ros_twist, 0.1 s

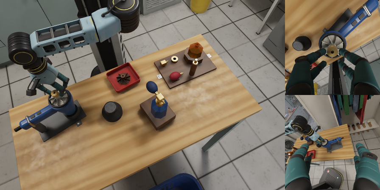R 415 -281 411, 58 56 -60, 44 -83 -34, 112, tips 19 -66 131, 19 66 131, -19 66 131, -19 -66 131. L 494 -14 193, 0 0 -100, -13 -99 0, 30, tips 19 23 131, 19 -23 131, -19 -23 131, -19 23 131. Base. Camera 833 353 824, -46 -6 -89, -7 100 -4

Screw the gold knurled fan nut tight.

right_twist: {linear: {x: 0.000, y: 0.000, z: 0.000}, angular: {x: 0.00, y: 0.00, z: 0.00}}
right_gripper: {position: 0.112}
right_thumb: {thumb_x: 0.000, thumb_y: 0.000, thumb_z: 0.000}
right_index: {index_x: 0.000, index_y: 0.000, index_z: 0.000}
right_middle: {middle_x: 0.000, middle_y: 0.000, middle_z: 0.000}
right_ring: {ring_x: 0.000, ring_y: 0.000, ring_z: 0.000}
left_twist: {linear: {x: 0.015, y: -0.038, z: 0.000}, angular: {x: -0.02, y: 0.00, z: 2.14}}
left_gripper: {position: 0.030}
left_thumb: {thumb_x: 0.000, thumb_y: 0.000, thumb_z: 0.000}
left_index: {index_x: 0.000, index_y: 0.000, index_z: 0.000}
left_middle: {middle_x: 0.000, middle_y: 0.000, middle_z: 0.000}
left_ring: {ring_x: 0.000, ring_y: 0.000, ring_z: 0.000}
cmd_vel: {linear: {x: 0.000, y: 0.000}, angular: {z: 0.00}}
